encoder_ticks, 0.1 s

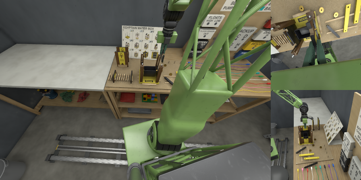R joints 18 7 125 0 48 0, 535 -154 231, 0 0 -100, -31 -95 0, 8. Torso joints 546. Camera 12 176 599, 57 -15 -81, -25 -97 0
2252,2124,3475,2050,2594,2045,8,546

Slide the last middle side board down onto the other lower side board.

2252,2130,3485,2047,2576,2047,1,546
